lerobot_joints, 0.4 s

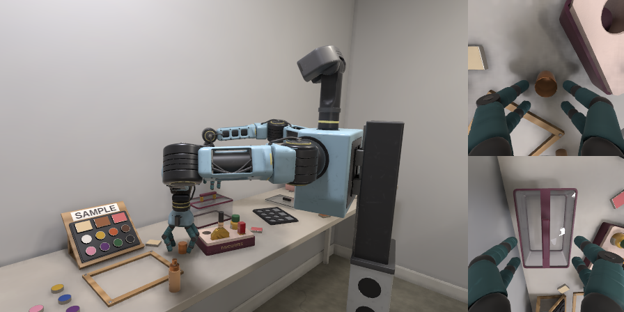R joints 100 22 -106 63 -77 84 57, 590 -149 170, 0 0 -100, -95 32 0, 84, tips 18 -50 131, 19 50 131, -19 50 131, -19 -51 131. L joints 90 40 -113 96 -92 68 -102, 481 176 32, 0 0 -100, -93 -37 0, 50, tips 19 33 131, 19 -33 131, -19 -33 131, -19 33 131. Torso joints 691. Base. Camera -129 924 497, 48 -87 -15, -87 -49 3
{"right_j1.pos": 100.1, "right_j2.pos": 22.3, "right_j3.pos": -105.6, "right_j4.pos": 62.7, "right_j5.pos": -76.6, "right_j6.pos": 83.8, "right_j7.pos": 57.3, "right_grip.pos": 75, "right_thumb_x.pos": 18.2, "right_thumb_y.pos": -50.3, "right_thumb_z.pos": 130.7, "right_index_x.pos": 18.6, "right_index_y.pos": 50.0, "right_index_z.pos": 131.3, "right_middle_x.pos": -18.6, "right_middle_y.pos": 50.3, "right_middle_z.pos": 131.3, "right_ring_x.pos": -18.6, "right_ring_y.pos": -50.5, "right_ring_z.pos": 131.2, "left_j1.pos": 90.4, "left_j2.pos": 40.0, "left_j3.pos": -112.5, "left_j4.pos": 95.5, "left_j5.pos": -92.0, "left_j6.pos": 67.9, "left_j7.pos": -102.3, "left_grip.pos": 44, "left_thumb_x.pos": 18.6, "left_thumb_y.pos": 32.8, "left_thumb_z.pos": 131.4, "left_index_x.pos": 18.6, "left_index_y.pos": -33.0, "left_index_z.pos": 130.9, "left_middle_x.pos": -18.6, "left_middle_y.pos": -32.6, "left_middle_z.pos": 131.0, "left_ring_x.pos": -18.6, "left_ring_y.pos": 32.6, "left_ring_z.pos": 130.8, "t1.pos": 690.6, "forward.pos": 0.0, "left.pos": 0.0, "turn_left.pos": 0.0}

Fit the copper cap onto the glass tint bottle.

{"right_j1.pos": 100.1, "right_j2.pos": 22.3, "right_j3.pos": -105.6, "right_j4.pos": 62.6, "right_j5.pos": -76.6, "right_j6.pos": 83.8, "right_j7.pos": 57.3, "right_grip.pos": 76, "right_thumb_x.pos": 18.2, "right_thumb_y.pos": -50.1, "right_thumb_z.pos": 130.7, "right_index_x.pos": 18.6, "right_index_y.pos": 51.1, "right_index_z.pos": 131.1, "right_middle_x.pos": -18.6, "right_middle_y.pos": 50.9, "right_middle_z.pos": 131.2, "right_ring_x.pos": -18.6, "right_ring_y.pos": -50.2, "right_ring_z.pos": 131.2, "left_j1.pos": 90.0, "left_j2.pos": 39.8, "left_j3.pos": -112.6, "left_j4.pos": 95.2, "left_j5.pos": -92.2, "left_j6.pos": 67.5, "left_j7.pos": -102.4, "left_grip.pos": 20, "left_thumb_x.pos": 18.6, "left_thumb_y.pos": 19.7, "left_thumb_z.pos": 131.4, "left_index_x.pos": 18.6, "left_index_y.pos": -18.9, "left_index_z.pos": 131.0, "left_middle_x.pos": -18.6, "left_middle_y.pos": -18.4, "left_middle_z.pos": 131.1, "left_ring_x.pos": -18.6, "left_ring_y.pos": 18.9, "left_ring_z.pos": 130.9, "t1.pos": 690.6, "forward.pos": 0.0, "left.pos": 0.1, "turn_left.pos": 0.0}
